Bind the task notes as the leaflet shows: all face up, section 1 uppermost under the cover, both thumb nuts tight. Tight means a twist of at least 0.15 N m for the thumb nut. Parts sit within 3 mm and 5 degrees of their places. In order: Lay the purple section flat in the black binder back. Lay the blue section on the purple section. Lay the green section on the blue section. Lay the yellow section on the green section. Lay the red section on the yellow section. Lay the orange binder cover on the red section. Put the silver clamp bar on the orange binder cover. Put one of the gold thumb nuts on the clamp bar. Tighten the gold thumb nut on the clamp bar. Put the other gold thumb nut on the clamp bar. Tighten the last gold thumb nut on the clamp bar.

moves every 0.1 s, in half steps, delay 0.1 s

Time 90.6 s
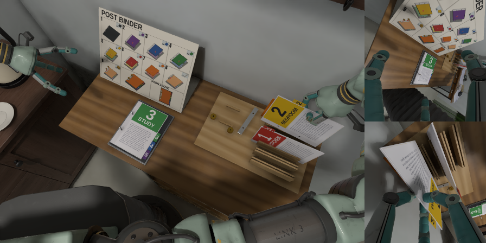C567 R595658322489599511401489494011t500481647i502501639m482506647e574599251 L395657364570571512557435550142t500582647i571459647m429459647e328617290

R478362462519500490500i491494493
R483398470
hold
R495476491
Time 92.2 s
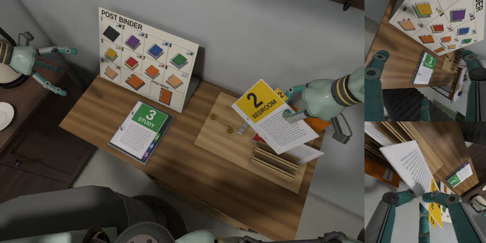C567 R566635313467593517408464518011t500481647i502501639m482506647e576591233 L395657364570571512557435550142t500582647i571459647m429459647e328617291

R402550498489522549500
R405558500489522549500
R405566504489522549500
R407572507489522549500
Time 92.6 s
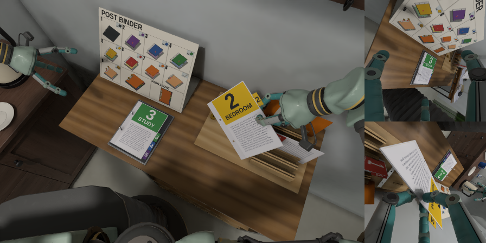C567 R549644312444581517426442533011t500481647i502501639m482506647e576593232 L395657364570571512557435550142t500582647i571459647m429459647e328617291

R405578508489522547500
R405582508489524547500
R402584510489524547500
R400586512489526545500
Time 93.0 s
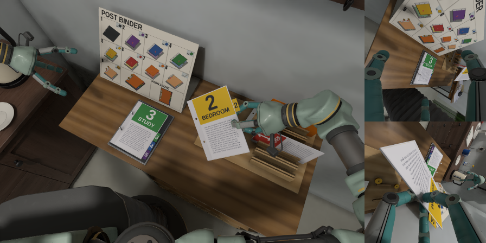C567 R533655314427565519447428545011t500481647i502501639m482506647e576595234 L395657364569571512557435550142t500582647i571459647m429459647e328617291

R396586511489526545500
R392586513488528543500
R390584513486530541500
R386580512484532539500
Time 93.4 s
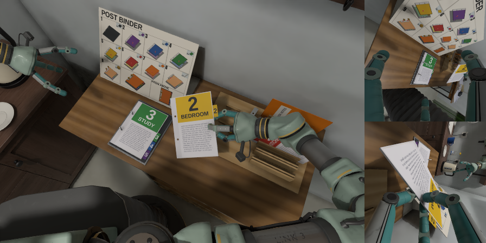C567 R519667316417549525470422554011t500481647i502501639m482506647e575599242 L395657364569571512557435550142t500582647i571459647m429459647e328617291

R382578510484534537500
R378572510482534534500
R374568509481536532500e469568583
R370560509479538530500e464580577
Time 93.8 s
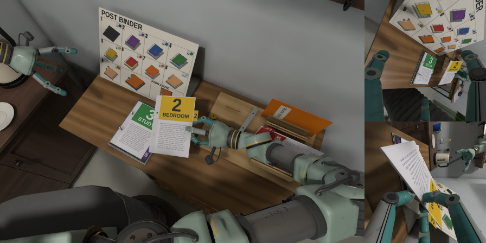C567 R501679319413534536497423564011t500481647i502501639m482506647e573606254 L395657364569571512557435550142t500582647i571459647m429459647e328617291

R367552506479538528500e461588564
R365544504477540526500e456598554
R367536504477538524500e451602547
R387540506480530518500
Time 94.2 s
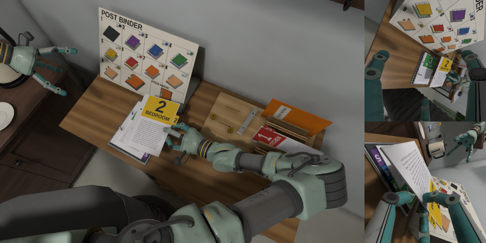C567 R481687321417525550523433571011t500481647i502501639m482506647e567619264 L395657364570571512557435550142t500582647i571459647m429459647e328617291

R415544509487522513500
R449534507
R474520503
hold
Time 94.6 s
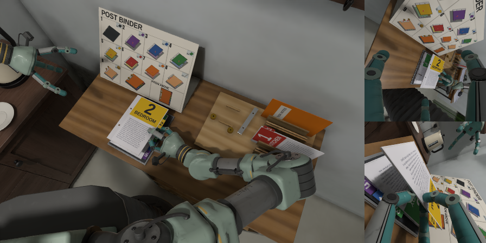C567 R465694322423523559538442572011t500481647i502501639m482506647e560632270 L394657364570571512557435550142t500582647i571459647m429459647e328617291

hold
hold
hold
R498508500498498500500
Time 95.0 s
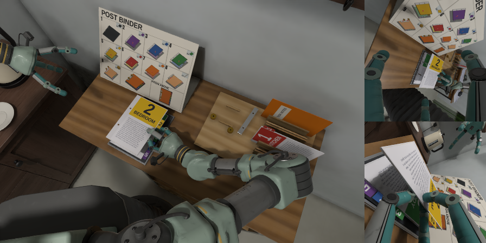C567 R465695323423523560539442572011t500481647i502501639m482506647e559634270 L395657364570571512557435550142t500582647i571459647m429459647e328617291

R498518502498496500500
R498524504
R498524504500496500500
R498520502
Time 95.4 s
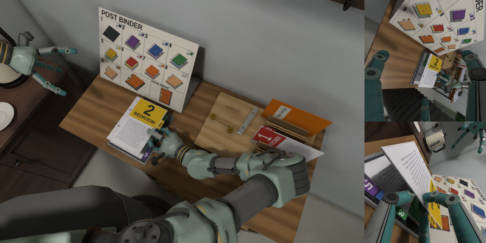C567 R464698323422524558538443573011t500481647i502501639m482506647e558635271 L394657364570571512557435550142t500582647i571459647m429459647e328617291

R498516500
R498514498
R498512498498500498500
R498510500493500489500
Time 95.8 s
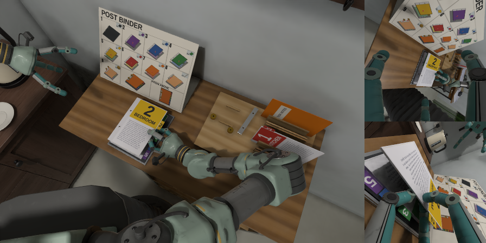C567 R464701324422524558537443573011t500481647i502501639m482506647e557637272 L395657364570571512557435550142t500582647i571459647m429459647e328617291

R498508500488500481500
R496504500490500481500
R496500498
hold
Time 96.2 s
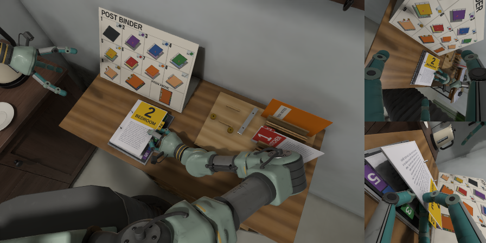C567 R464703324424533556532444576011t500481647i502501639m482506647e557636272 L395657364570571512557435550142t500582647i571459647m429459647e328617291

hold
hold
hold
Ri493496495m503502500
Rt500501500i498498499m501501500
